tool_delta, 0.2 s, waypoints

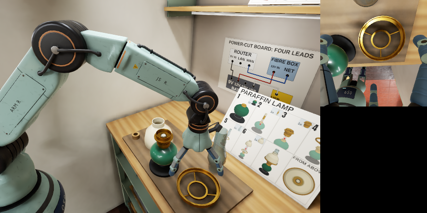R 106 472 427, 0 100 1, -1 1 -100, 142, tips 0 -91 141, 77 44 142, -77 45 142. Camera 613, -1 50 87, 100 2 0

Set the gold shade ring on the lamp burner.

R517516540499501500500t500498499i504502498m496502498
